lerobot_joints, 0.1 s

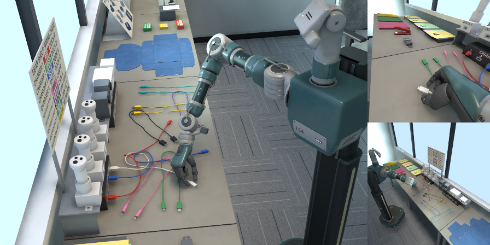R joints 84 98 -131 110 -33 16 128, 331 -332 20, -9 44 -89, 98 19 0, 14, tips 15 26 125, 15 67 126, 6 44 74, -10 40 66, -21 39 59. Torso joints 676. Base. Camera 1038 721 1168, -45 -69 -57, -82 58 -5
{"j1.pos": 83.6, "j2.pos": 97.7, "j3.pos": -130.9, "j4.pos": 109.6, "j5.pos": -32.6, "j6.pos": 15.8, "j7.pos": 127.9, "grip.pos": 15, "thumb_x.pos": 15.3, "thumb_y.pos": 26.1, "thumb_z.pos": 124.6, "index_x.pos": 15.2, "index_y.pos": 67.4, "index_z.pos": 125.6, "middle_x.pos": 6.2, "middle_y.pos": 43.5, "middle_z.pos": 74.2, "ring_x.pos": -9.6, "ring_y.pos": 40.1, "ring_z.pos": 65.9, "little_x.pos": -21.1, "little_y.pos": 39.3, "little_z.pos": 59.2, "t1.pos": 676.0, "forward.pos": 0.0, "left.pos": 0.0, "turn_left.pos": 0.0}

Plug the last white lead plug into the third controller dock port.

{"j1.pos": 86.1, "j2.pos": 96.4, "j3.pos": -135.1, "j4.pos": 108.8, "j5.pos": -27.5, "j6.pos": 14.7, "j7.pos": 122.7, "grip.pos": 14, "thumb_x.pos": 15.4, "thumb_y.pos": 25.9, "thumb_z.pos": 124.6, "index_x.pos": 14.9, "index_y.pos": 66.5, "index_z.pos": 125.5, "middle_x.pos": 5.7, "middle_y.pos": 44.0, "middle_z.pos": 73.7, "ring_x.pos": -9.7, "ring_y.pos": 40.1, "ring_z.pos": 65.9, "little_x.pos": -21.6, "little_y.pos": 39.3, "little_z.pos": 58.3, "t1.pos": 676.0, "forward.pos": 0.1, "left.pos": 0.0, "turn_left.pos": 0.0}
